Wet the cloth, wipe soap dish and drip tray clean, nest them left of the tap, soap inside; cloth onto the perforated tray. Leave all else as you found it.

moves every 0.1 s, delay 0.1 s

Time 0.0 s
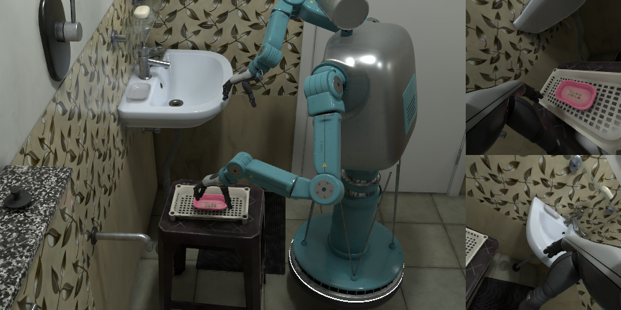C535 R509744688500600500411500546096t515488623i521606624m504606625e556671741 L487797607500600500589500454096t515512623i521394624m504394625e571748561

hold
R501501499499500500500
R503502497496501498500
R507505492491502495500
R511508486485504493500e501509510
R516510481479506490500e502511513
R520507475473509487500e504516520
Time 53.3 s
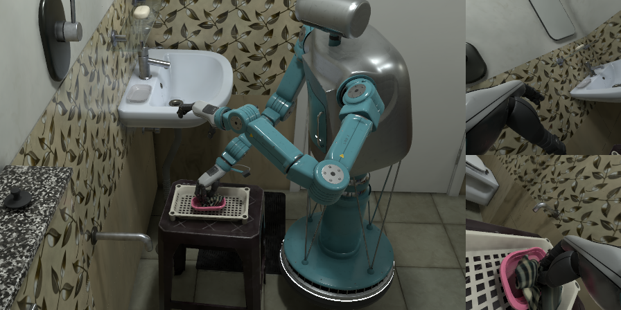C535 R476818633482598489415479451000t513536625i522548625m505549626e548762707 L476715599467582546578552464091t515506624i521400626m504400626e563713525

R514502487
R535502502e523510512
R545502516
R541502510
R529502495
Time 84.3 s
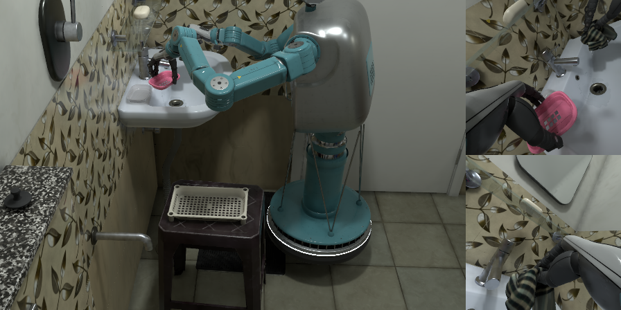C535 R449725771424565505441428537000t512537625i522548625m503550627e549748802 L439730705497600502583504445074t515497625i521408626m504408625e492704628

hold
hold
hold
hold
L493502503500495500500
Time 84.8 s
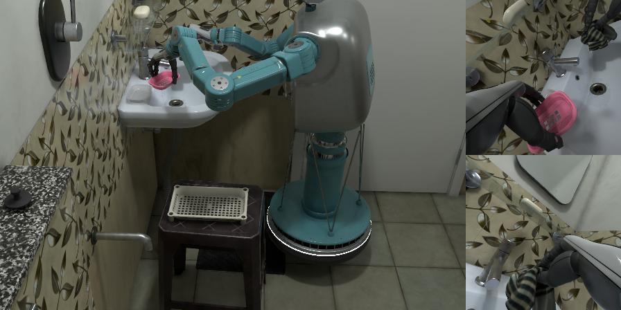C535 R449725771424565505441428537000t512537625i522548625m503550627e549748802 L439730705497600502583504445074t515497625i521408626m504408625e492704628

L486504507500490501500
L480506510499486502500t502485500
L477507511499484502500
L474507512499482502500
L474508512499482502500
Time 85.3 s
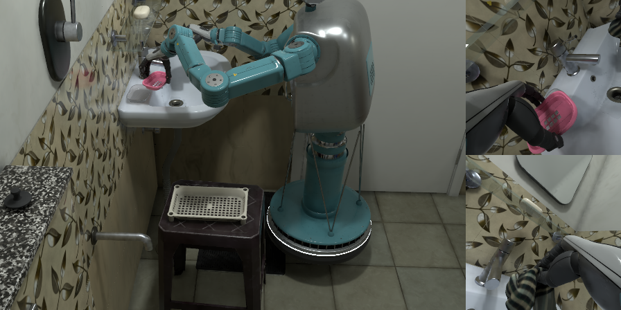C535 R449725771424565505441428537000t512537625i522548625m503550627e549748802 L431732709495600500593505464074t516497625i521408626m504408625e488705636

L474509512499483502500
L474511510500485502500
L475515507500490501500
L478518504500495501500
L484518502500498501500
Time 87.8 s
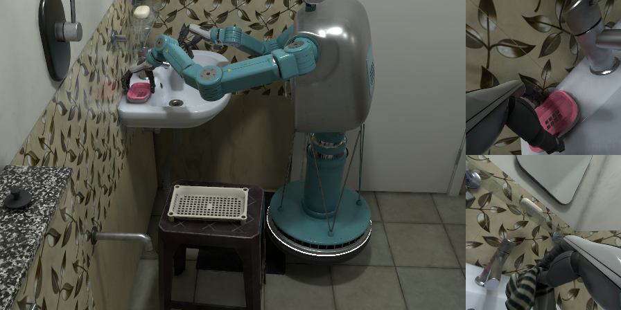C535 R449725771424565505441428537000t512537625i522548625m503550627e549748802 L413747714493600498599507489082t515502624i521404625m504405625e484709653

L500488500
L503477500t500497500i500502500m500503500
L514471500501498504500m500501500
L527472499502496507500t500492501i500505501m500503500
L538472501505496509500t500499500i500501500m500501500
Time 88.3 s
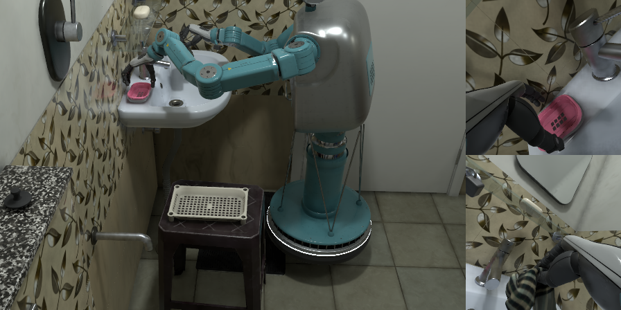C535 R449725771424565505441428537000t512537625i522548625m503550627e549748802 L416739714491600499599509490078t515500624i521406625m504406625e484706651

L543470505508497509500t500494500i500504500m500503500
L541467512512499508500t500503499i500499499m500501500e503497486
L535463518516501506500e501495492
L531461522518502504500t500504500m500499500
L529460523518503503500
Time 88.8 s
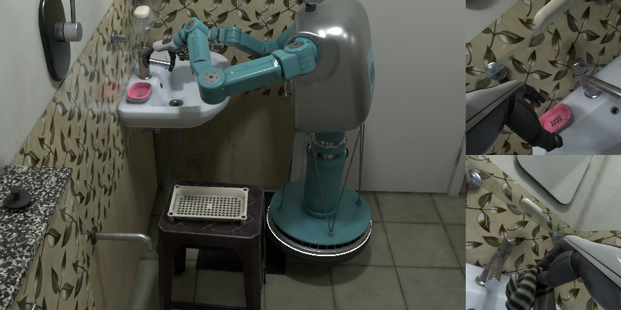C535 R449725771424565505441428537000t512537625i522548625m503550627e549748802 L435722719475596515597526497074t515497624i521408625m504408625e486706643

L526459523516503502500
L523456522514503501500
L518452519510503497500e493479518
L512449516505502494500e492469523
L502447514500502491500e492462529
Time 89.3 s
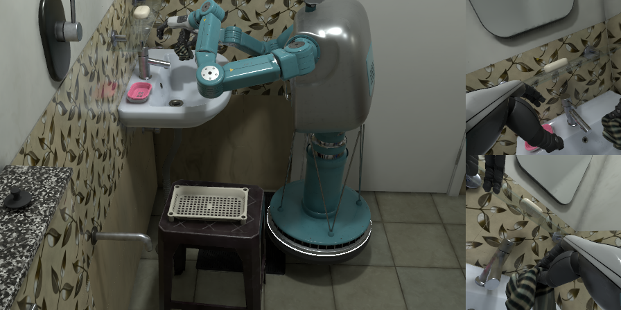C535 R449725771424565505441428537000t512537625i522548625m503550627e549748802 L448699731475587541596528499077t515499625i521407625m504408625e484701648

L493448514498502489500e495459533
L479456517499502489500e498463534
L467466519502502491500e501471532
L456482520506502495500e501483528
L450493521509501498500e502492524
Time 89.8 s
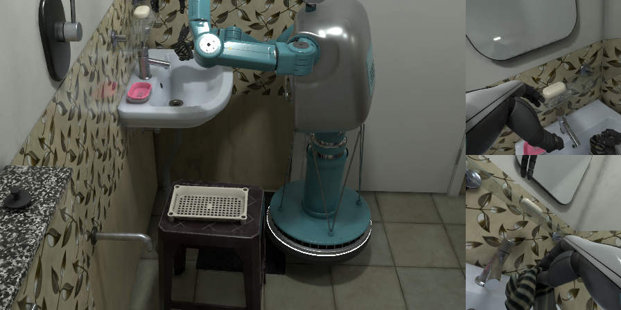C535 R449725771424565505441428537000t512537625i522548625m503550627e549748802 L442675740493590542599510496077t515499625i521407625m504408625e482682664

L449502520509500499500e503497523
L454506518508500500500e503496524
L465513515505500500500
L476517511503499501500
L487514506
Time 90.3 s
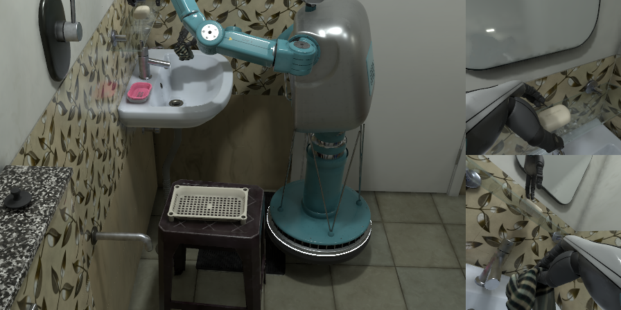C535 R449725771424565505441428537000t512537625i522548625m503550627e549748802 L419675750498584553600506495077t515499625i521407625m504407625e484678677

hold
hold
hold
hold
hold
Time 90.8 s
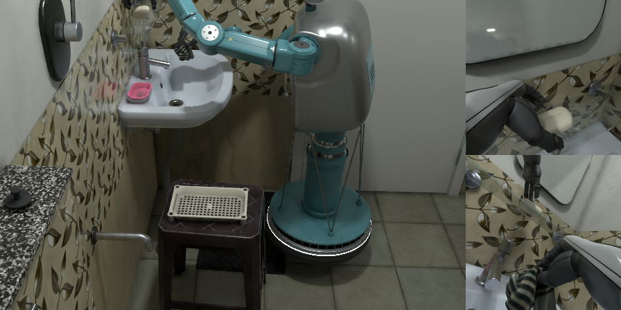C535 R449725771424565505441428537000t512537625i522548625m503550627e549748802 L416678752496584554600507496077t515499625i521407625m504407625e484680679

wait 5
L499505502
L499510504500499500500
L499512506500498500500
L500512506
L500512505500498500500
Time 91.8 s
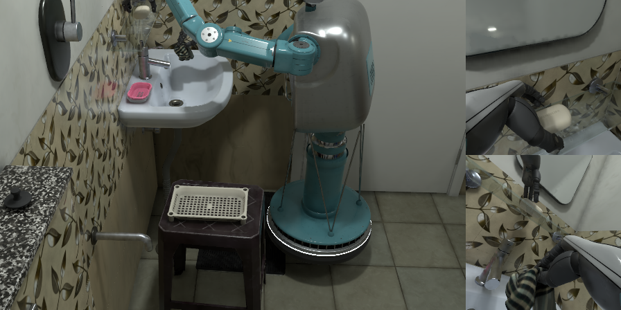C535 R449725771424565505441428537000t512537625i522548625m503550627e549748802 L416682754495584554600507498077t515499625i521407625m504407625e484682679

L499511504
L500507503
hold
L500500500
Lt500498500i500504500m500503500
Lt499492500i500510500m500508500
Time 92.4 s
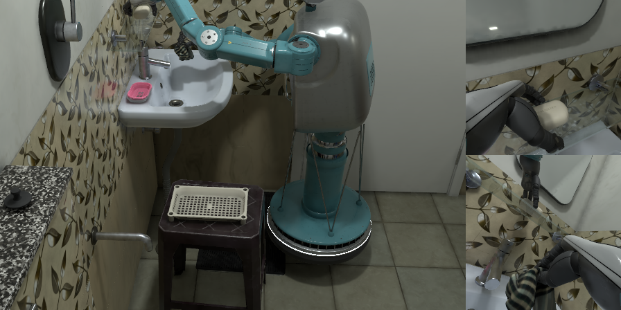C535 R449725771424565505441428537000t512537625i522548625m503550627e549748802 L416686755495584554600507499077t516499625i521407625m504408625e484685680

Lt499489500i500514500m500512500
Lt499489500i500513500m500512500
Lt500490500i500503501m500512500
Lt500496500i500496500m500505500
Lt500501500i500501500m500499500
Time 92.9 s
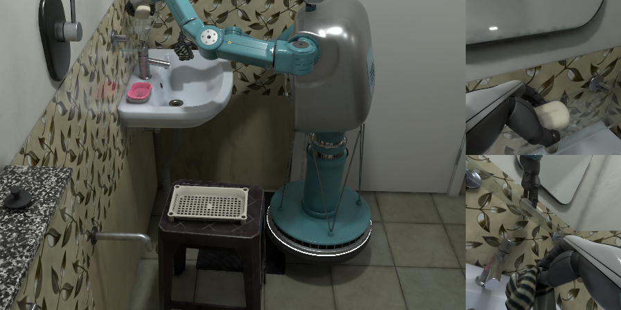C535 R449725771424565505441428537000t512537625i522548625m503550627e549748802 L416686755494584554600507499053t515488625i521420626m504421626e484685680

Lt500497499i500505499m500501499
Lt500492499i500509499m500503499
Lt501490499
Lt501489499i500508499m500505499
hold
hold
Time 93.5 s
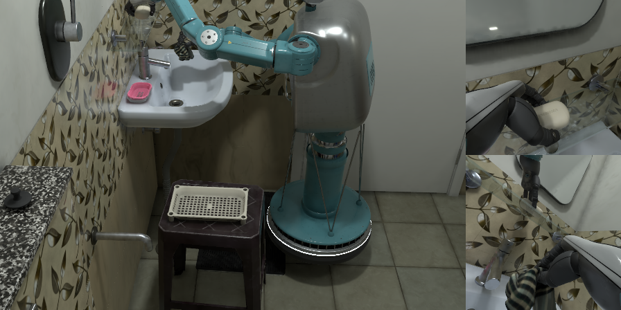C535 R449725771424565505441428537000t512537625i522548625m503550627e549748802 L416686755494584554600507499051t515488624i521422625m504422625e484685680

L502491498
L506482495
L516479491499500500500
L526485486497500501500
L537492481496500501500e495505472
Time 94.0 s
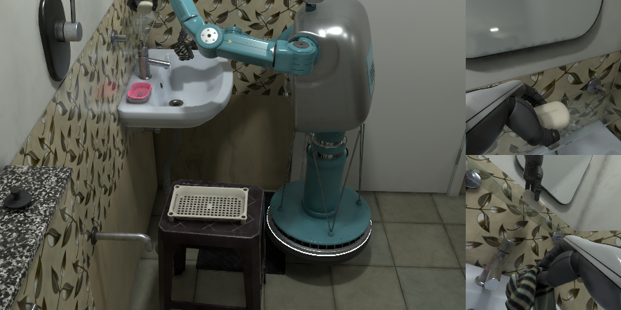C535 R449725771424565505441428537000t512537625i522548625m503550627e549748802 L420680752494584553600507499050t515488624i521422625m504422625e483682678

L544497478495501501500
L548500476494501501500
L548502476495501501500
L544511474495501501500
L537522472495501501500
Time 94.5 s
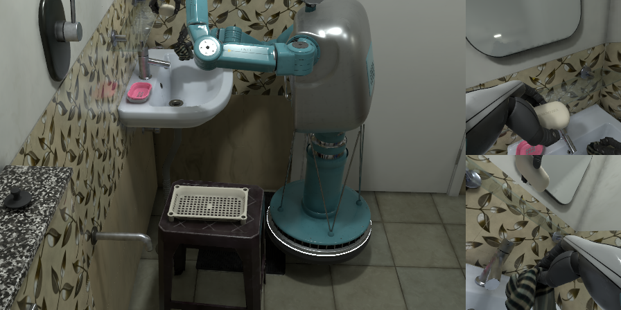C535 R449725771424565505441428537000t512537625i522548625m503550627e549748802 L443679740491588546599511498050t515488624i521422625m504423625e482687663

L526533471497501502500e504522464
L516541472498501503500
L509546473499501503500
L504548475499501502500
L498547476500500502500
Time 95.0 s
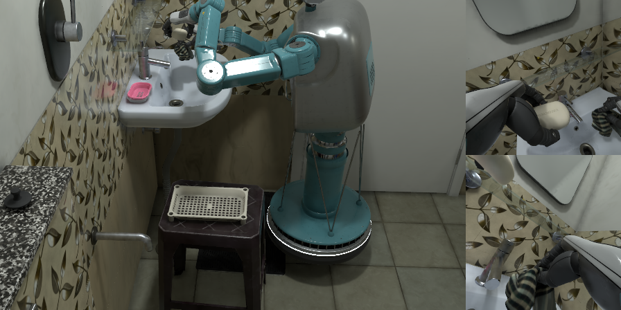C535 R449725771424565505441428537000t512537625i522548625m503550627e549748802 L453699726486589543599517496050t515488624i521422625m504423625e484699645

L492546477499500502500
L481544480499500502500
L471540483498500502500
L462534487e509509489
L457528491498499501500e503505497
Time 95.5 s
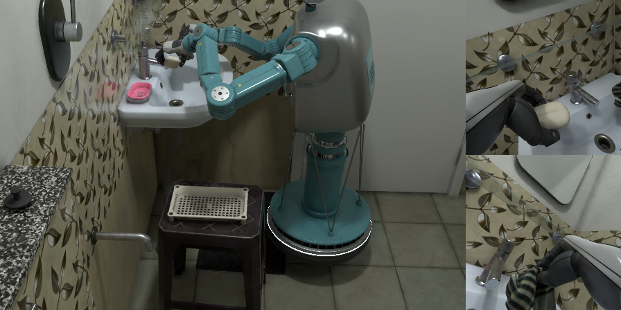C535 R449725771424565505441428537000t512537625i522548625m503550627e549748802 L444721715483590541598520496050t515488624i521422625m504423625e493713630

L455524494498499500500
L457522496497500500500
L462519498498499499500
L469516499498499499500
L474514501498499499500
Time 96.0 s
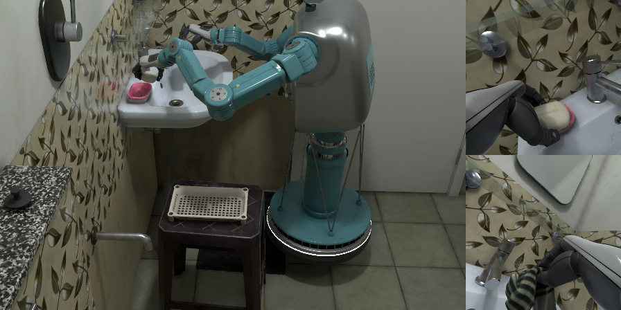C535 R449725771424565505441428537000t512537625i522548625m503550627e549748802 L422734712484591537598519496050t515488624i521422625m504423625e492715633

L478512502498500499500
L486508502498500499500
hold
hold
hold
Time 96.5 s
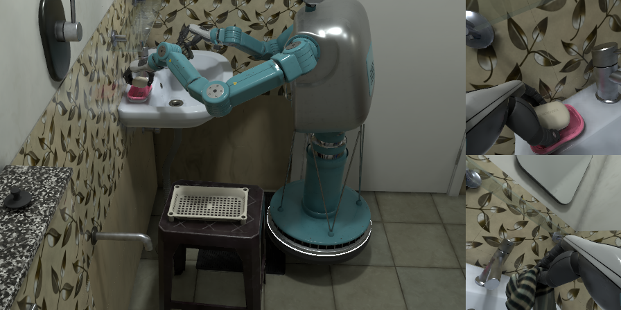C535 R449725771424565505441428537000t512537625i522548625m503550627e549748802 L414738713486593534598517495050t515488624i521422625m504423625e490716639

hold
hold
L499505500498500498500
L497511500495501496500
L496513501493501495500
L497512501493501495500t500492500i500506500m500502500
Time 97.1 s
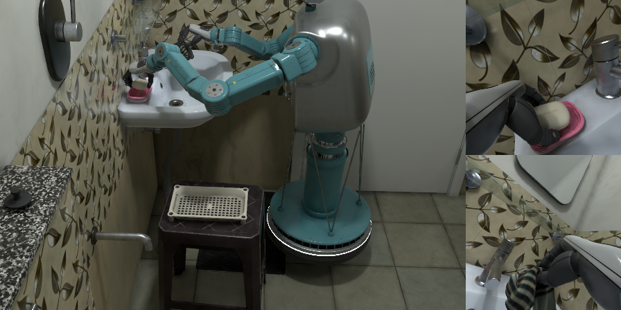C535 R449725771424565505441428537000t512537625i522548625m503550627e549748802 L414741712489595530599513494050t515488624i521422625m504423625e489715640

L499508500495501496500t500497500i500502500m500501500
Lt500501500i500499500m500499500
Lt500501500i500499500m500498500
Lt500502500i500498500m500498500
Lt500503500i500498500m500497500
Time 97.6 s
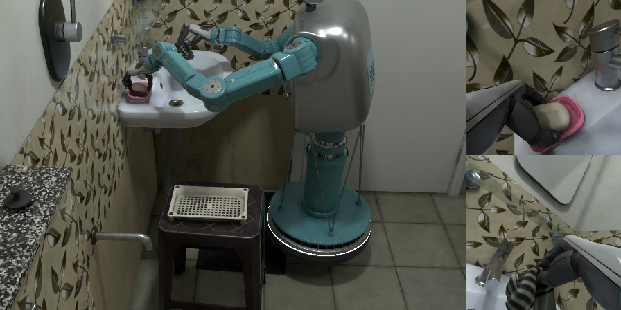C535 R449725771424565505441428537000t512537625i522548625m503550627e549748802 L414744712494597525599508492053t515489624i521421625m504422625e488714644

Lt500504500i500496500m500495500
Lt500504500i500497500m500495500
Lm500497500
Lt500503500
hold
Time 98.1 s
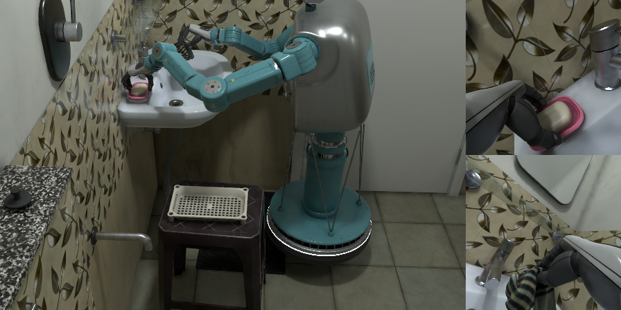C535 R449725771424565505441428537000t512537625i522548625m503550627e549748802 L414744712494597525599508493061t515493624i521417625m504417625e488714644

Lm500501500
hold
hold
L500499500
L500490497
L502481493500500501500t499500499
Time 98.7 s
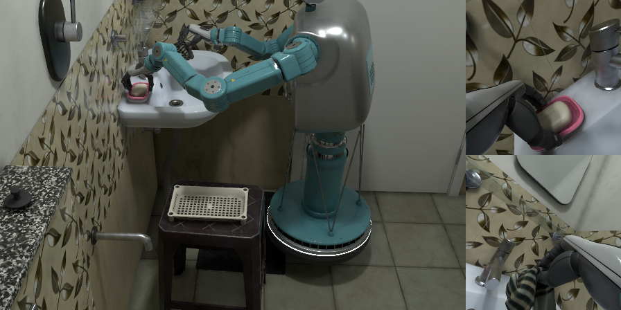C535 R449725771424565505441428537000t512537625i522548625m503550627e549748802 L414744712494597525599508493062t515494624i521417625m504417625e488714644

L509475490500501503500t500498500i500499500m500498500e502490484
L517475488500502505500t500497500e506491476
L529476485500503508500i500499500
L539479483500504512500
L544480482500504513500
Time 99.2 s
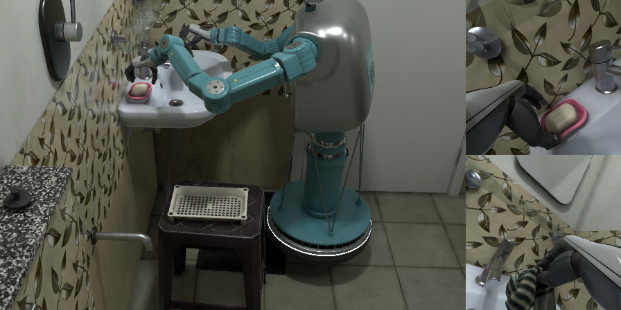C535 R449725771424565505441428537000t512537625i522548625m503550627e549748802 L420732707487596525598516490061t515492624i521416625m504416625e491711634

L543482484500504513500
L536485487500504511500
L528489490500503508500
L516494494500502504500
hold
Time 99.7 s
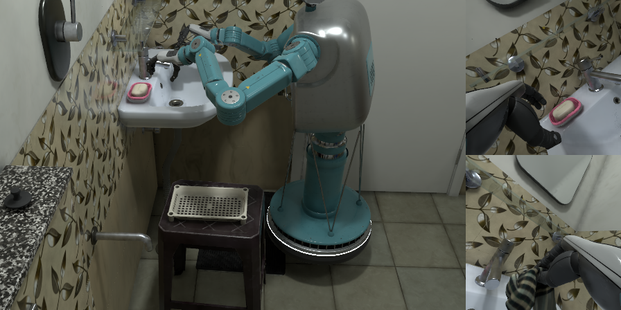C535 R449725771424565505441428537000t512537625i522548625m503550627e549748802 L439724699468591526592537484061t515492624i521416625m504416625e502710616

L500500500
hold
hold
hold
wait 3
B499503503
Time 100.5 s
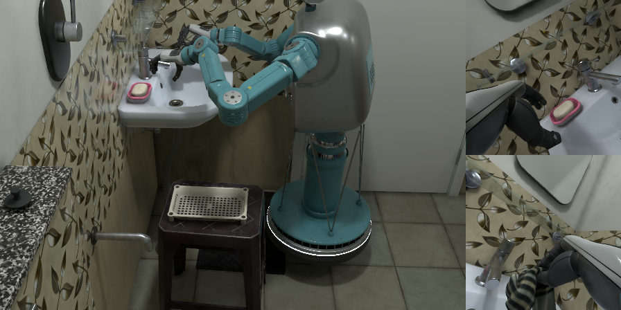C535 R449725771424565505441428537000t512537625i522548625m503550627e549748802 L441723699467591527591538483061t515492624i521416625m504416625e503709615

B497511512
B494523525
B490535539
B486545550
B484553559
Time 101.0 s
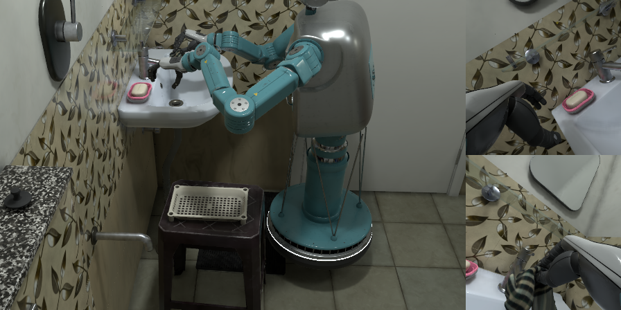C535 R445726751424565499439428532000t512537625i522548625m503550627e543748789 L442723679466591524592538490061t515492624i521416625m504416625e509709599

B482558564
B481560567
B481559567
B482555563
B485549556
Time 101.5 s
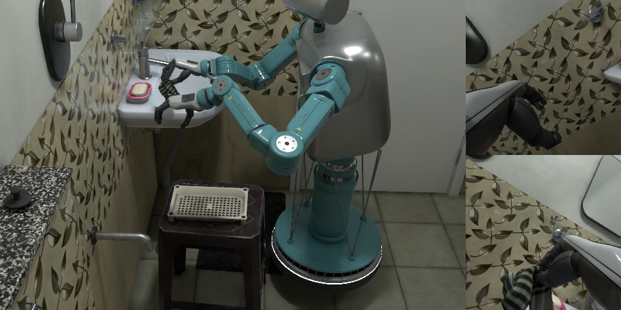C535 R443725680426565481433428517000t512537625i522548625m503550627e528748740 L457723608461591515592538512061t515492624i521416625m504416625e542709548

B488541546
B491531535
B494519522
hold
hold
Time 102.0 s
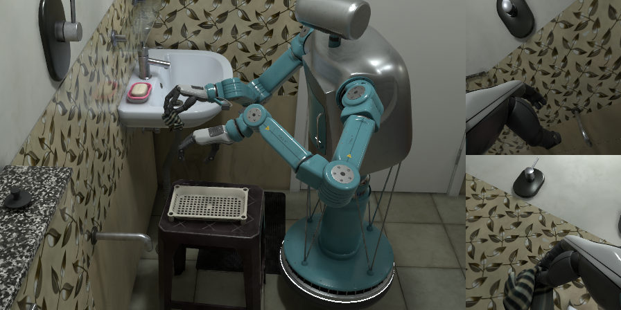C535 R451725633430565470431428506000t512537625i522548625m503550627e526748707 L476723565459591509589538527061t515492624i521416625m504416625e569709519

hold
hold
hold
hold
hold
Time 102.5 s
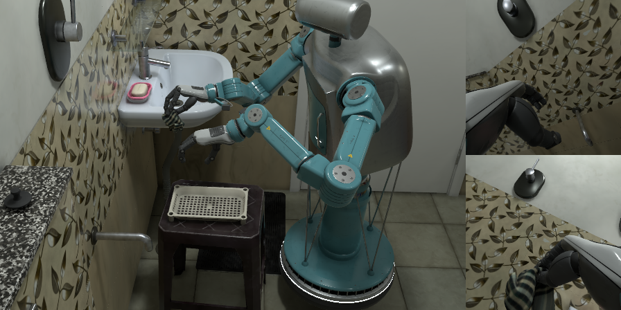C535 R451725634430565470431428506000t512537625i522548625m503550627e526748707 L476723566459591509589538527061t515492624i521416625m504416625e569709519

hold
hold
hold
hold
hold
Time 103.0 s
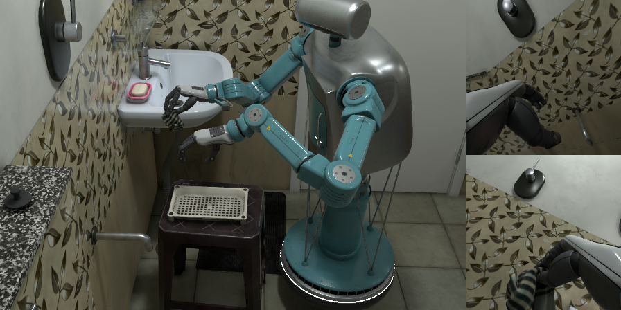C535 R451725634430565470431428506000t512537625i522548625m503550627e526748707 L476723566459591509589538527061t515492624i521416625m504416625e569709519

R503511503502498499500
R506523507505496497500
R508535512508495495500
R510542514510493494500e510505529
R511547514510492493500e510503531
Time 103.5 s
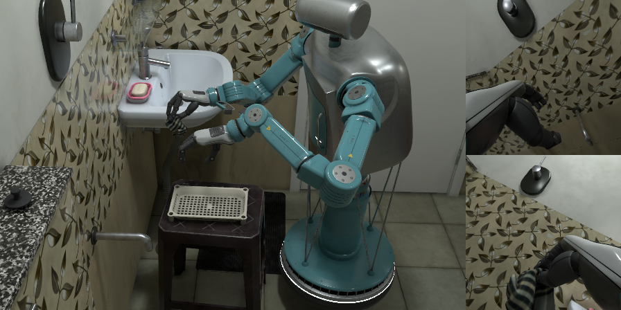C535 R453734637434569471428431498000t512537625i522548625m503550627e528750712 L476723566459591509589538527061t515492624i521416625m504416625e569709519

R512548513510492493500e510502529
R513549510510492493500e510501523
R515550506510492492500e509501518
R516548500509492492500e507502510
R517548494508492491500e506503503
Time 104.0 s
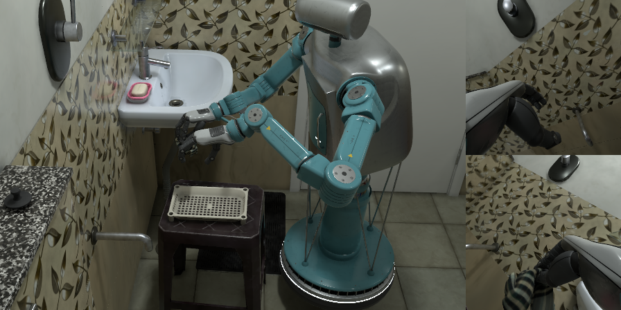C535 R460760643447582476422442475000t512537625i522548625m503550626e534751726 L476723566459591509589538527061t515492624i521416625m504416625e569709519

R518546487508493491500e504504495
R520544482507493491500t505522492i497487494m502492496e502504489
R520542478506493491500t505525490i497485493m502490495
R520541476505493491500t505522492i497487494m501492495
R520541476505493491500t505525490i497485493m501490495
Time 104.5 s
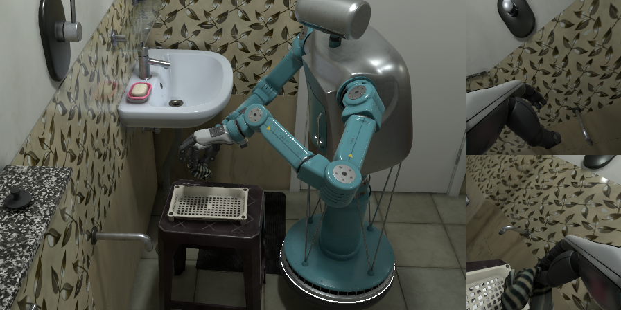C535 R470784636464591482419459458000t512537625i522549625m504550627e536754723 L476723566459591509589538527061t515492624i521416625m504416625e569709519

R518540478504494491500t506528488i498482491m501489494
R513535484503496493500t506531486i498480490m502488494
R509531489502497496500t507534484i497478489m502487493e501503487
R505529494501498498500t507533485i497479489e502503491
R502528498t505525490i498484492m502490495e504503492
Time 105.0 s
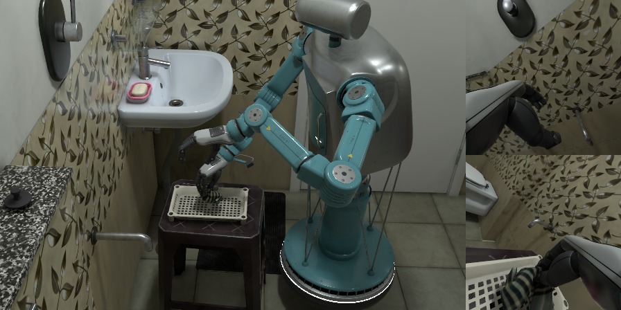C535 R479804626478596485419473448000t512537625i521549625m503550626e537756713 L476723566459591509589538527061t515492624i521416625m504416625e569709519

R501527499t505520493i498488495m502493496
R500524500t505519493
R500515500t504511496i500496498m501500498
R500506500t504495499i502512502m501514500
Rt504484500i502523501m501521501
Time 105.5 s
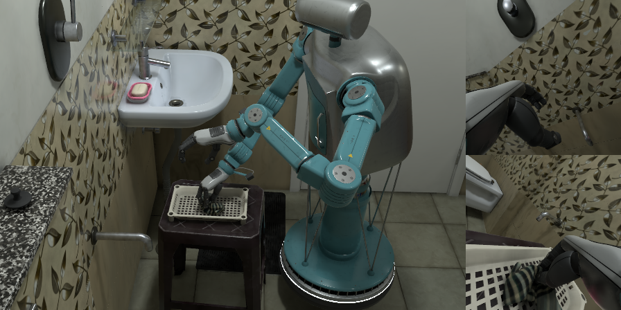C535 R479816625478597486419474448000t511536625i519549625m503550626e540758709 L476723566459591509589538527061t515492624i521416625m504416625e569709519

Rt504482499i501525500m501517499
Rt501486500i500518498m500513499
Rt500495500i500508499
hold
hold
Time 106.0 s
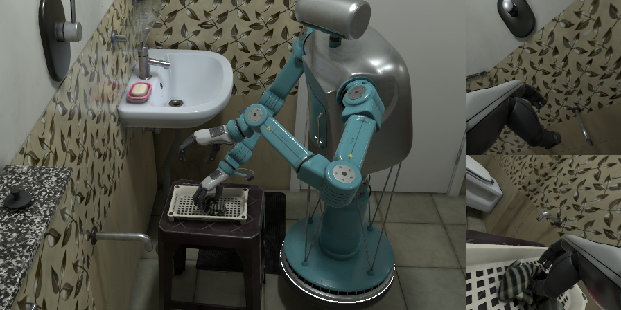C535 R479817625478597485419474448040t515519624i521574626m504573625e540758709 L476723566459591509589538527061t515492624i521416625m504416625e569709519

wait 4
R500500501
hold
hold
R499500500
hold
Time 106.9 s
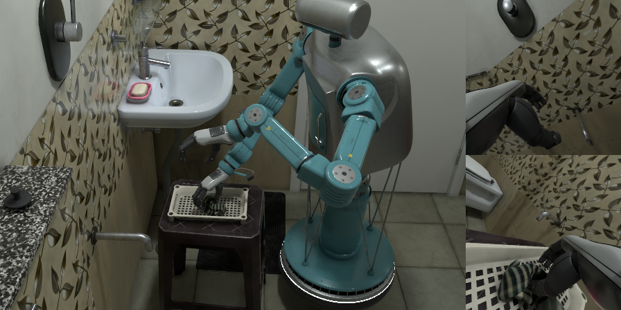C535 R479817625478597486419474448040t515519625i521575626m504574625e540758709 L476723566459591509589538527061t515492624i521416625m504416625e569709519

hold
hold
R501487500
R501474500t500498500i500501500m500502500
R502465501t500493500i500507500m500507500
R506462502t500487500i500512500m500512500
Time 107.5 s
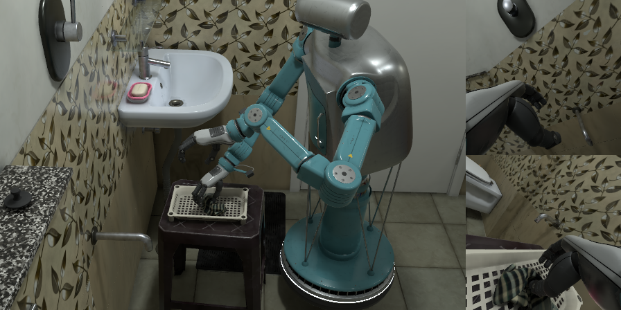C535 R479811625478596485419474448041t515519625i521575626m504575625e539757711 L476723566459591509589538527061t515492624i521416625m504416625e569709519

R511456505t500487500i500513500m500513500e492494515
R517451506e492494515
R520449507e494494513
R521451507e495495509
R518458507
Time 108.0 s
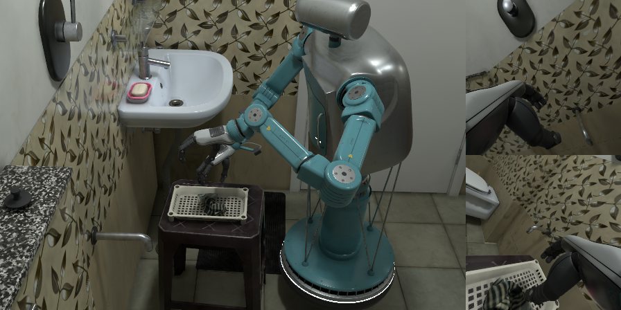C535 R486788628478596485419474448069t515505625i521589626m504589625e536755718 L476723566459591509589538527061t515492624i521416625m504416625e569709519

R514468505
R507482502
hold
R500500500
hold
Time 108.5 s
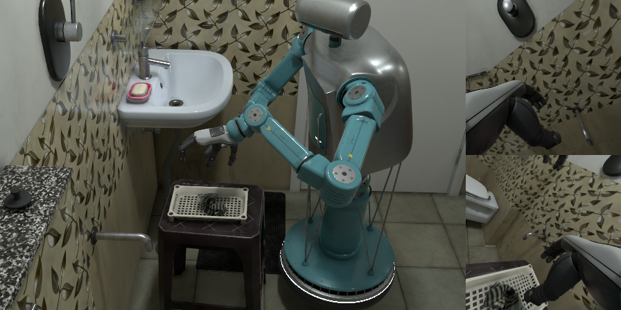C535 R492774630478596485419474448070t515504625i521589626m504590625e534753720 L476723566459591509589538527061t515492624i521416625m504416625e569709519

hold
hold
hold
hold
hold
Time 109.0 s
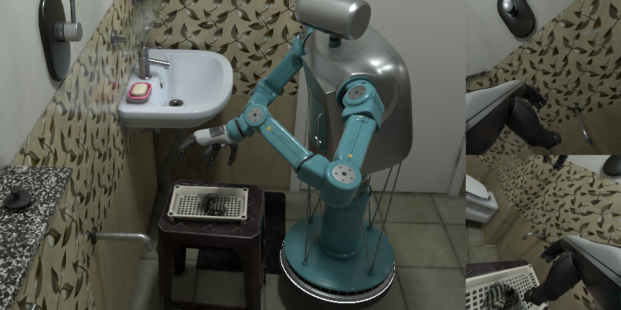C535 R492774630478597486419474448070t515504625i521589626m504590625e534754720 L476723566459591509589538527061t515492624i521416625m504416625e569709519

hold
hold
